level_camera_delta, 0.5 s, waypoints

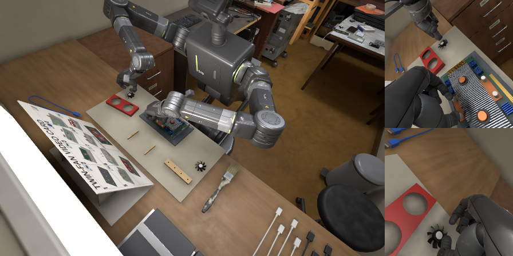R -264 685 711, 0 100 0, -92 1 39, 11, tips 18 29 106, 18 66 108, 6 44 74, -10 40 66, -22 39 60. L -88 666 517, -1 100 1, 74 1 -68, 11, tips 15 -28 124, 16 -63 124, 6 -44 74, -10 -40 66, -22 -39 60. Base. Camera 1531, 7 81 58, 100 -9 0

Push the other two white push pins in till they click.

R499501499500500500501t500500500i500499500m500500500r500500500l501500500 L503523497499500498502t500500501i499495502m500500500r500500500l500500500 B500499500
